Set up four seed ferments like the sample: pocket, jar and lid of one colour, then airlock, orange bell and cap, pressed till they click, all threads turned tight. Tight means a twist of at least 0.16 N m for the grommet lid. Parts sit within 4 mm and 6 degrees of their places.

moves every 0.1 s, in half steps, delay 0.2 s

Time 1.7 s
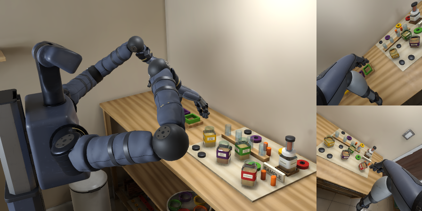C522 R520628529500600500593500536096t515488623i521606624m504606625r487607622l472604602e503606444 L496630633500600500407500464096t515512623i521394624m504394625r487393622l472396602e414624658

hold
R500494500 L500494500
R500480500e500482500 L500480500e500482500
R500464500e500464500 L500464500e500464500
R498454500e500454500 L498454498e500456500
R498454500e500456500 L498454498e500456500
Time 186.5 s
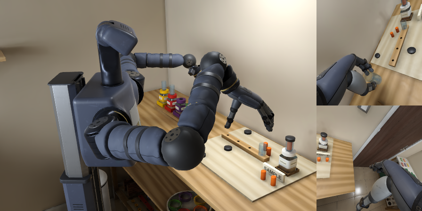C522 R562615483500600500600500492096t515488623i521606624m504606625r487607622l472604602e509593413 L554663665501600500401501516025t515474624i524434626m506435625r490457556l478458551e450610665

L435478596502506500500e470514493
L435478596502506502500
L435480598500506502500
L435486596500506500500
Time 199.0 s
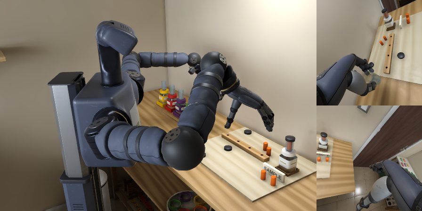C522 R562615483500600500600500492096t515488623i521606624m504606625r487607622l472604602e509593413 L558661655500600500407500538024t515474624i524436625m506435625r490457556l478458551e456610666

L435480594502502502500e463502493
L437484593502502502500
L442508583500502500500i498508497m500508496
L451534570500502500500t501486497i498508498m500508497
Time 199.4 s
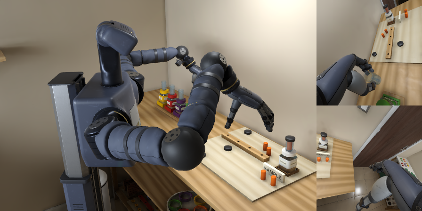C522 R562615483500600500600500492096t515488623i521606624m504606625r487607622l472604602e509593413 L544656676500600500408500539024t515474624i524436625m506435625r490457556l478458551e447611665

L472546542
L489544515i499507498
L498528502
L500512500
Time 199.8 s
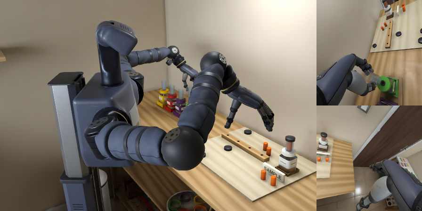C522 R562615483500600500600500492096t515488623i521606624m504606625r487607622l472604602e509593413 L535663688500600499408501540024t515475624i523436625m506435625r490457556l478458551e445612664

hold
hold
hold
L500502498t502478493i499510497m500510496
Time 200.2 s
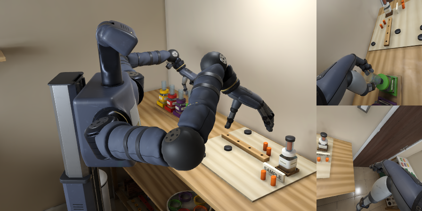C522 R562615483500600500600500492096t515488623i521606624m504606625r487607622l472604602e509593413 L535666688500600500408500540024t515475624i524436625m506435625r490457556l478458551e445612664

L498506498t503474491i498512496m499512495
L496510498t503473491i498513496m499513495
L498510498
L500510500
L500512500
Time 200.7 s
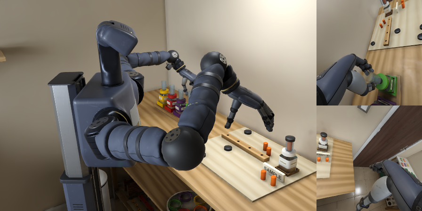C522 R562615483500600500600500492096t515488623i521606624m504606625r487607622l472604602e509593413 L535667688500600500408500540023t515474624i524436625m506435625r490457556l478458551e445612664

L500512500
L500510498
L500510498
L500512500
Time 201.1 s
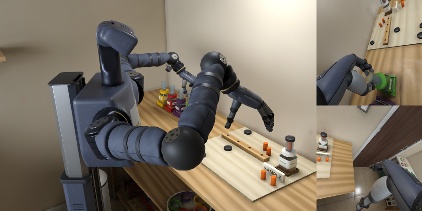C522 R562615483500600500600500492096t515488623i521606624m504606625r487607622l472604602e509593413 L535670688500600500408500540023t515474624i524436625m506435625r490457556l478458551e445612664

L500512500
L500512500t503473490i498514495m500514494
L500516500t503469489i497516495m500515494
L500520500t504466487i497517494m500517493
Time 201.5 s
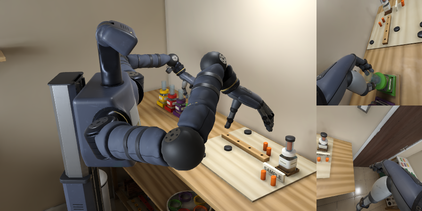C522 R562615483500600500600500492096t515488623i521606624m504606625r487607622l472604602e509593413 L535672688501600500408501540023t515474624i524436625m506435625r490457556l478458551e445613664

L500524500t504464485i497518493m499517492
L500528500
L500532502i497517494
L504504504500500500500
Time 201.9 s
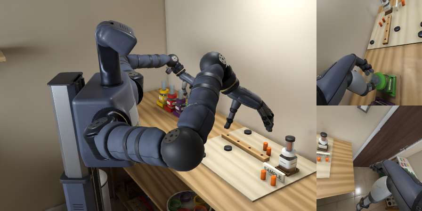C522 R561615482500600500600500492096t515488623i521606624m504606625r487607622l472604602e509593413 L535672688502600500408501539022t514474624i524437625m506436624r490457556l478458551e445613664

L502504504500500502500
hold
hold
hold
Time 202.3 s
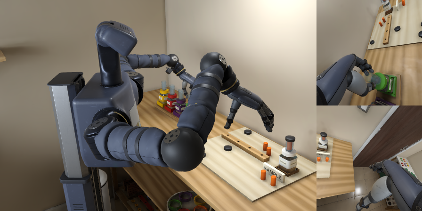C522 R562615483500600500600500492096t515488623i521606624m504606625r487607622l472604602e509593413 L535672688501600500408501539022t514474624i523437625m505436624r490457556l478458551e445613664

hold
hold
L500510500500502502500t505460483i497519493m500519492
L498514500t505460482i497520492
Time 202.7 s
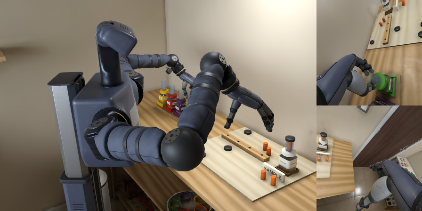C522 R562615482500600500600500492096t515488623i521606624m504606625r487607622l472604602e509593413 L535672688501600500408501539022t514474624i523437625m505436624r490457556l478458551e445613664

L500520500t505459482m500519491
L500524502
L500528502
L500532502
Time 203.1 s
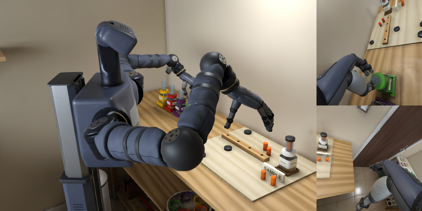C522 R561615482500600500600500492096t515488623i521606624m504606625r487607622l472604602e509593413 L535672688501600500408501540022t514474624i523438625m504437624r490457556l478458551e445613664

L500536502
L500540504
L500544504
L502506504498500502500
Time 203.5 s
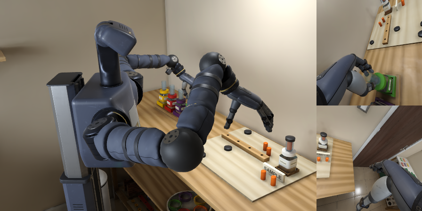C522 R561615482500600500600500492096t515488623i521606624m504606625r487607622l472604602e509593413 L535673687502600501408501540022t513475624i523438624m504437624r490457556l478458551e446613664

hold
L504508504
hold
hold
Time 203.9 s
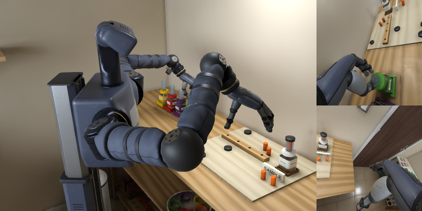C522 R562616483500600500600500492096t515488623i521606624m504606625r487607622l472604602e509593413 L536672688502600500408502539022t514475624i523438624m504437624r490457556l478458551e445613664

hold
L502502502
hold
L500504500500500500500
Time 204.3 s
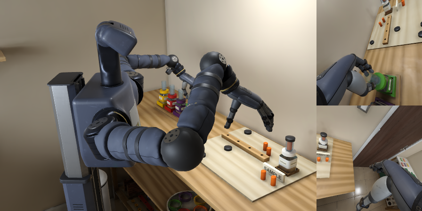C522 R562615482500600500600500492096t515488623i521606624m504606625r487607622l472604602e509593413 L535672688502600500408502539022t514475624i523438624m504437624r490457556l478458551e445613664

L500504500
hold
hold
L502502500
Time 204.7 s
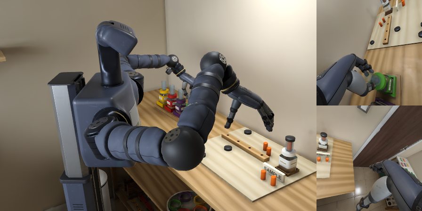C522 R562615482500600500600500492096t515488623i521606624m504606625r487607622l472604602e509593413 L535672688502600500408502539022t514475624i523438624m504437624r490457556l478458551e445613664

hold
L500502500
hold
hold
L500500500
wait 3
L498504500500502502500t504472490i498513496m501512495
L498508500500504504500t501493499i500503499m500503499
L498508500t500501500i500499500m500499500
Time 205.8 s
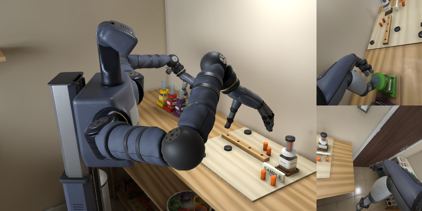C522 R562615483500600500600500492096t515488623i521606624m504606625r487607622l472604602e509593413 L535672688502600500408502540022t514475624i523438625m504437624r490457556l478458551e445613664

Lt499502500i500498500m500498500
L500504502t500502499i500496500m500496500
L500494502500498500500t500504499i500495500m500495500r500501501l500500501
L500472500t501506500i500491500m501491501r500502504l500502504
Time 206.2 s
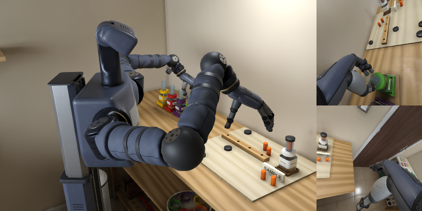C522 R562615482500600500600500492096t515488623i521606624m504606625r487607622l472604602e509593413 L535673688500600500409500541027t514477624i523436625m504435624r490457556l478458551e446613664

L502450496502498500500t501503500m502493501l501503504
L516434481502494500500r500502506l501501503
L536430461500492500500t500499500r500500504l501502503
L558456439500490500500r500500504l501502503
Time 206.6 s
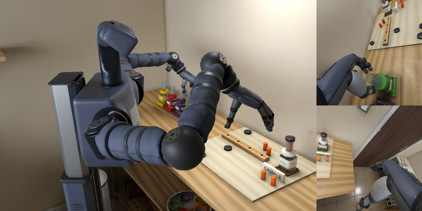C522 R562615483500600500600500492096t515488623i521606624m504606625r487607622l472604602e509593413 L536666687500600500408500539040t514482624i523427625m505426625r490459559l478460554e445611664

L576488421500488500500i500499501r500500502l501501503
L584510413498488500500r500500502
L584520413498488500500r500500502
L584522413500488500500l500500501
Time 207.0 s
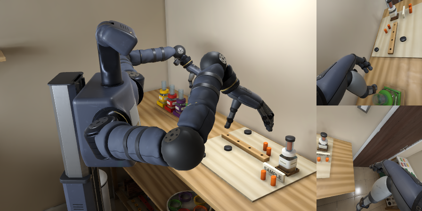C522 R562615483500600500600500492096t515488623i521606624m504606625r487607622l472604602e509593413 L549658673500600500405500532041t515481624i524425625m506426625r490459564l479462558e452610666

L583520411500488500500
L583520411500488498500l500499501
L582522413500488498500
L584522413500488500500
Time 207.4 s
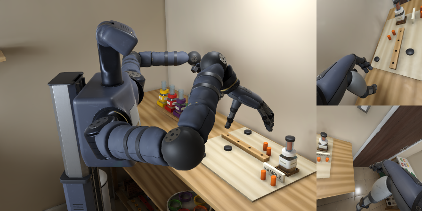C522 R562615483500600500600500492096t515488623i521606624m504606625r487607622l472604602e509593413 L567663654499600500403499523041t515481624i524425626m506426625r490459566l479462559e467612667

L584522413500488500500
L582520413500486498500
L582520413500486498500e599524471
L582520413500488500500
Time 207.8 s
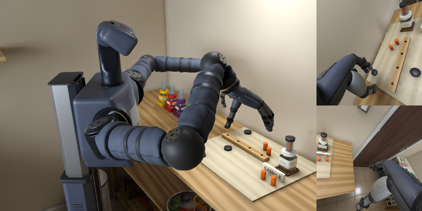C522 R562615483500600500600500492096t515488623i521606624m504606625r487607622l472604602e509593413 L585668635500600500401500515041t515481624i524425626m506426625r490459566l479461560e488619664

L582524415500488500500
L578538417500488500500
L573550422500488498500
L560566435500488498500
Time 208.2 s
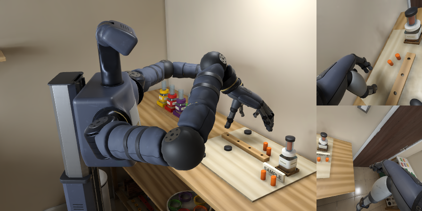C522 R562615483500600500600500492096t515488623i521606624m504606625r487607622l472604602e509593413 L603673617500600500400500505041t515481624i524425626m506426625r490459566l479461560e510624654

L544580454500490498500
L524574476500492500500e527524470
L507560493
L500530500500498498500
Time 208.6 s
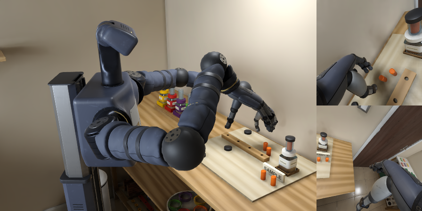C522 R562615482500600500600500492096t515488623i521606624m504606625r487607622l472604602e509593413 L615688604500600500400500497041t515481624i524425626m506426625r490459566l479461560e521631643

L498510502
hold
hold
L500512500t500496500i500505499m500503500
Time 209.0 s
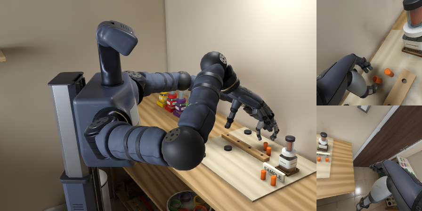C522 R562615483500600500600500492096t515488623i521606624m504606625r487607622l472604602e509593413 L615693603500600500400500496041t515481624i524425626m506426625r490459566l479461560e521633643

L500522500i500506499m500504500
L500528500t500496501i500505500m500504501
L500526500t500497500i500504500m500504500
L498520500t500496500i500504500m500505500
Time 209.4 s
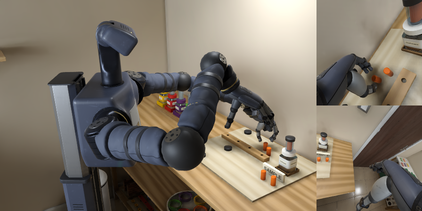C522 R562615483500600500600500492096t515488623i521606624m504606625r487607622l472604602e509593413 L615696603500600500400500496034t515478624i524430625m506429625r490459566l479461560e522634642

L500512500t500495500i500505500m500505500
Li500504500m500505500
Lt500496500i500504500m500505500
Lt500495500i500504500m500505500
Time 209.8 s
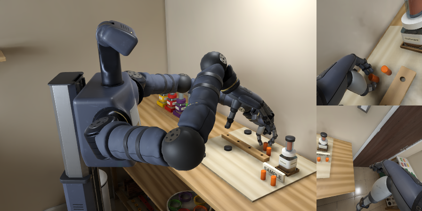C522 R562615483500600500600500492096t515488623i521606624m504606625r487607622l472604602e509593413 L615700603500600500400500496023t515473624i524435625m506435625r490459566l479461560e522636642

Lt500495500i500504500m500505500
Lt500495500i500505500m500505500
Lt500499500i500501500m500501500
Lt501494498i500502499m500502498l500500499
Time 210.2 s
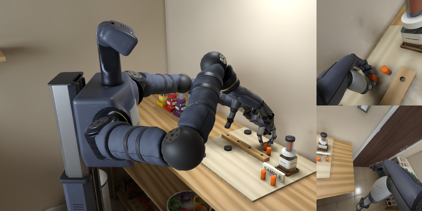C522 R562615483500600500600500492096t515488623i521606624m504606625r487607622l472604602e509593413 L615700603500600500400500496015t515469625i524439625m506440626r490459566l479461560e522636642

Lt501489497i499503499m500503498r500500497l500500497
L500496500t501488496i499504498m500505497
L498478500500498500500t501492497m500504498r500500497l501500497
L498454504t500494498r500500497l501499498
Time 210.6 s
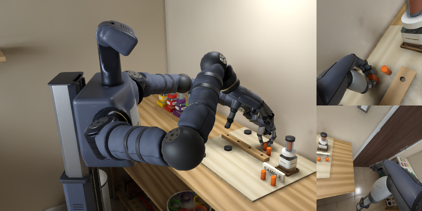C522 R562615483500600500600500492096t515488623i521606624m504606625r487607622l472604602e509593413 L615700603500600500400500496012t515467624i524440626m506441625r490459564l479461558e522636642

L491426513500494500500i499504499m500503499l501499498
L480408524500492500500t500494499r500500497l500500498
L464408545500490500500t500495499i499503500l500500498
L450418562500490502500m500502499r500499498e445460549
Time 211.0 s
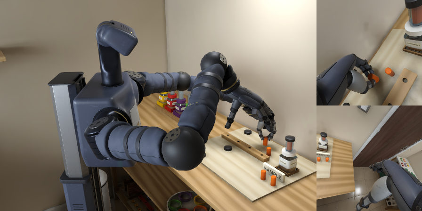C522 R562615483500600500600500492096t515488623i521606624m504606625r487607622l472604602e509593413 L614689605500600500400500493012t515468624i524440625m506441625r490459561l479460555e519630646

L441434575500490502500i500503499l500499499e433460552
L434448582500490500500
L430462588500490500500
L427470592500490502500
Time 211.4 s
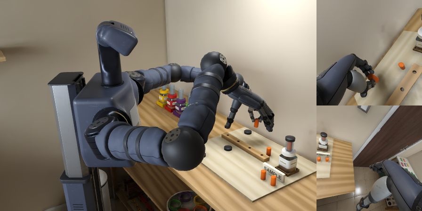C522 R562615483500600500600500492096t515488623i521606624m504606625r487607622l472604602e509593413 L603672619500600500401500485013t515468624i524440625m506441625r490459559l479459553e505622657

L427476592500490502500i499502499
L427480592500490502500
L427480592500490500500
L427480592500490500500
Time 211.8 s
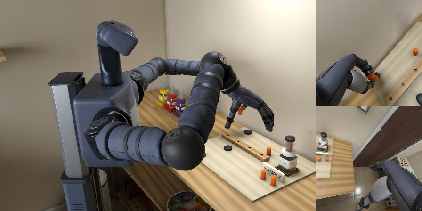C522 R562615483500600500600500492096t515488623i521606624m504606625r487607622l472604602e509593413 L587666639500600500403500477013t515468624i524440625m506441625r490458559l479459553e486617664

L427482592500490502500
L429482592500490502500
L429482592500490500500
L427482592500490500500e426484495
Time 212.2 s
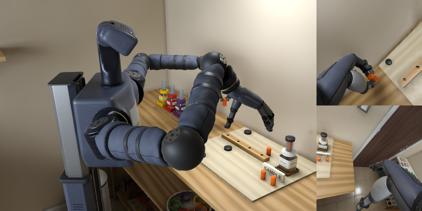C522 R562615483500600500600500492096t515488623i521606624m504606625r487607622l472604602e509593413 L571662659500600500405500470013t515468624i523440625m506440625r490458559l479459553e467612667

L425482591500488500500e430488492
L427482592500488500500e437490490
L427482594500490502500e443490489
L427482592500490502500e453496490
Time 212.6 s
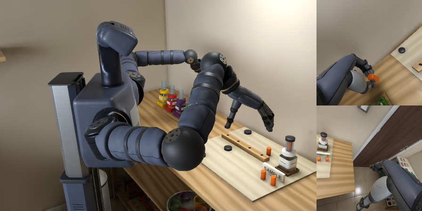C522 R562615483500600500600500492096t515488623i521606624m504606625r487607622l472604602e509593413 L556658679500600500407500462013t515468624i523440625m506440625r490458559l479459553e451609665

L427482592500490500500
L427480592502490500500
L427480592502490500500
L427482592500490500500
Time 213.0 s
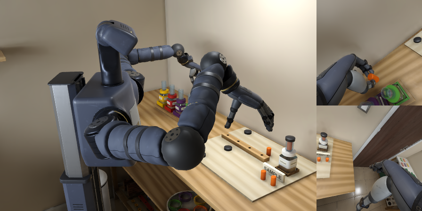C522 R562615483500600500600500492096t515488623i521606624m504606625r487607622l472604602e509593413 L540654700500600500410500456013t515468624i523440625m506440625r490458559l479459553e442608663

L427482592500490500500
L427482592500490500500
R500500500 L427482592502488500500
L427482592502488502500
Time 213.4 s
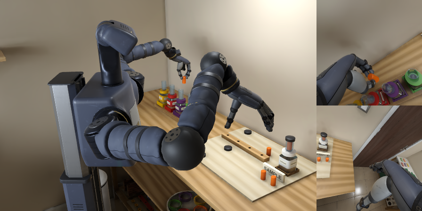C522 R562615483500600500600500492096t515488623i521606624m504606625r487607622l472604602e509593413 L524650720500600500414500449013t515468624i523440625m506440625r490458559l479459553e439608662

L429482592500490502500
L429488590500490500500
L436514582502490500500
L445538569502490500500
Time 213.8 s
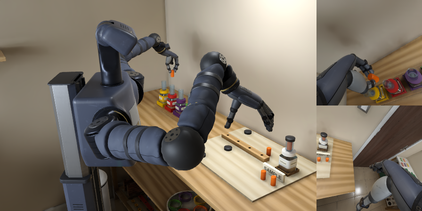C522 R562615483500600500600500492096t515488623i521606624m504606625r487607622l472604602e509593413 L509646740500600499418500442013t515468624i523440625m506440625r490458559l479459553e445609664

L468548541
L486548517502496500500
L496530502
hold
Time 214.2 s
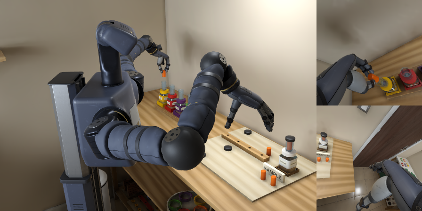C522 R562615483500600500600500492096t515488623i521606624m504606625r487607622l472604602e509593413 L499654752500600500422500438013t515468624i523440625m506440625r490458559l479459553e451613666

hold
hold
hold
L500504500
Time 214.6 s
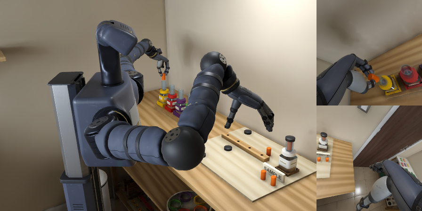C522 R562615483500600500600500492096t515488623i521606624m504606625r487607622l472604602e509593413 L499657752500600500422500437013t515468624i523440625m506440625r490458559l479459553e450613665

L500510498
L500512498
L500510500
L500510500
L500512500
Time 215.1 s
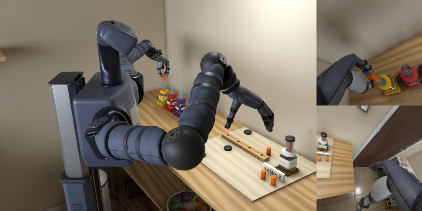C522 R562615483500600500600500492096t515488623i521606624m504606625r487607622l472604602e509593413 L499659752500600500422501437013t515468624i523440625m506440625r490458559l479459553e450614665

L500510500
L500510500
L500510500
L500510498
